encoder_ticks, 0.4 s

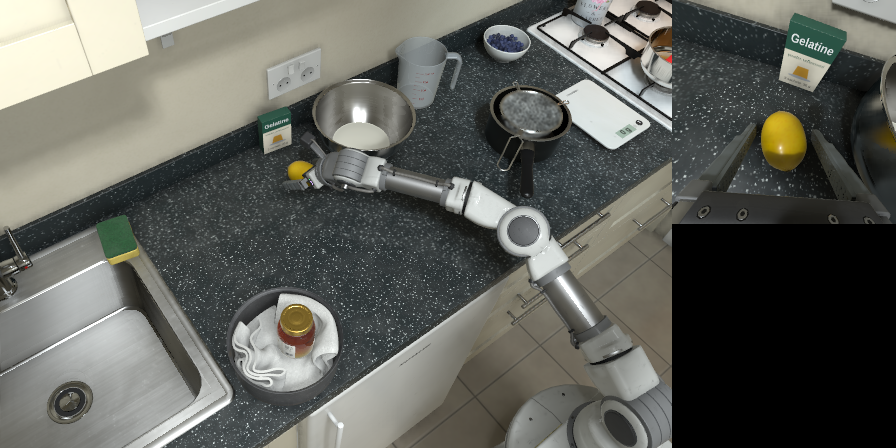R joints 8 68 59 48 98 -49 34, 833 138 23, 69 0 -72, 12 -99 11, 80. Torso joints 173. Camera 76 655 1059, 46 -38 -80, -59 -81 5
2139,2817,2721,2591,3167,1492,2437,80,173

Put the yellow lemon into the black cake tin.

2137,2817,2720,2588,3168,1488,2432,75,173
